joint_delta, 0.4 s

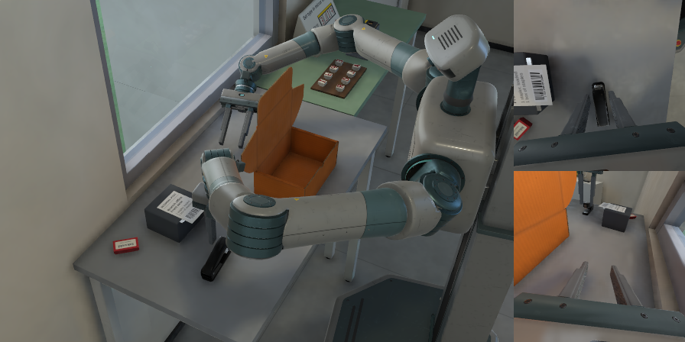R joints 83 47 -99 81 -29 55 -88, 663 -149 43, -4 86 -50, 100 4 0, 50. L joints 116 45 -124 115 100 -69 146, 547 259 56, 0 0 -100, -99 11 0, 42. Torso joints 575. Base. Camera 146 1255 1236, 22 -72 -66, -95 -30 0

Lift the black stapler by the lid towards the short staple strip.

R499500500500500500499500 L490502504500491501503460 B500500500
